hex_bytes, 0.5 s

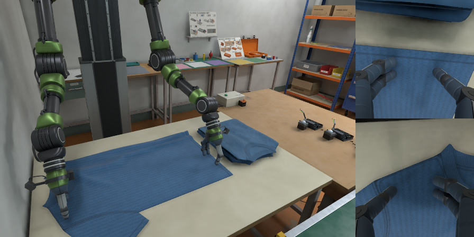R -365 594 532, -4 100 0, -51 -2 86, 59, tips 0 -39 146, 12 38 147, -12 38 147. L 164 593 819, -1 100 2, 47 2 -88, 60, tips 0 39 146, 12 -38 147, -12 -38 147. Base. Camera 623, 1 44 90, 100 -2 0

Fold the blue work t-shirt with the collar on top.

80A81E8798188028018708008008008008008008008008008037E7872800800800855800800800800800800800800800800800800
